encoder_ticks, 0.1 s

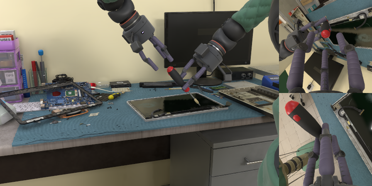R joints -5 57 14 62 33 50 -108, 658 67 127, 0 71 -71, 100 0 0, 28. L joints 9 26 58 24 21 75 -15, 648 142 216, 3 -64 -77, 2 77 -64, 51. Torso joints 203. Camera -185 429 364, 93 -24 -28, -25 -97 -2
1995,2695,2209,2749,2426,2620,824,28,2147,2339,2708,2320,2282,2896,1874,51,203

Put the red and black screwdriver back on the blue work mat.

1987,2697,2199,2756,2394,2609,971,0,2161,2325,2663,2319,2276,2960,1878,91,203
